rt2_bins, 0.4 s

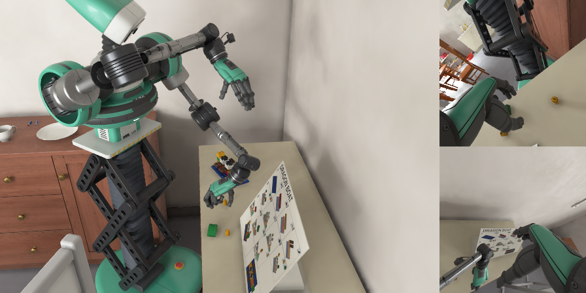R 413 122 1218, -1 0 -100, 99 -11 -1, 96, tips 15 -12 123, 21 106 124, 4 106 125, -13 107 122, -28 104 102. L 359 94 792, 0 0 -100, 84 54 0, 50, tips 15 -13 125, 24 -79 125, 6 -78 125, -11 -40 66, -21 -39 59. Base. Camera 979 -854 1700, -47 73 -50, 85 53 -2

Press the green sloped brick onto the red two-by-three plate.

0 128 128 128 128 128 128 0 128 128 128 128 128 128 128 128 128 128 128 128 128 128 128 140 79 115 130 129 102 121 128 129 128 128 126 128 128 126 128 129 128 128 128 128 128 128 128 128
